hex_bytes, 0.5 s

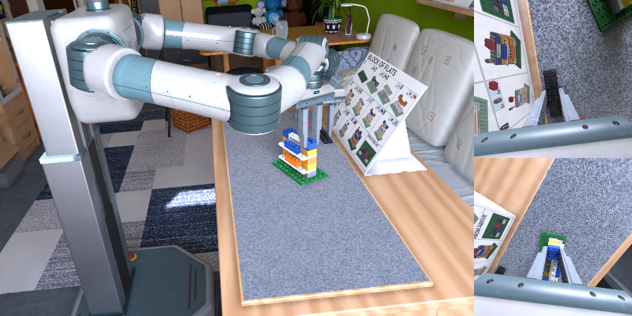R 175 500 1027, 0 100 0, -88 0 -47, 30. L 271 605 1303, 0 100 0, -100 0 -9, 31. Base. Camera 630, -3 47 88, 100 6 0

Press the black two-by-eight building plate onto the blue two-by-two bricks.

8027F97D0800800800D697FB8037FA800800800D60800800800
